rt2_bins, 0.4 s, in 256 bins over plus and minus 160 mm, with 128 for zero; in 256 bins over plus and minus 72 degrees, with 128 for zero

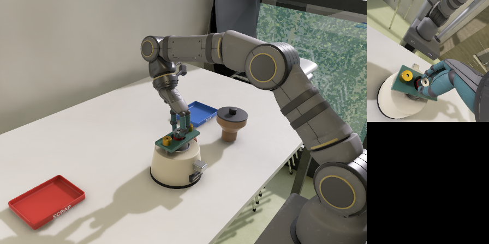R 470 -7 875, -1 0 -100, -93 37 1, 19, tips 13 21 105, 20 53 106, 5 53 106. Base. Camera 27 594 1334, 50 -71 -50, -79 -61 6

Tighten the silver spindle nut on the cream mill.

0 128 129 128 129 127 114 252 130 146 122 127 123 126 128 124 125 128 128 128
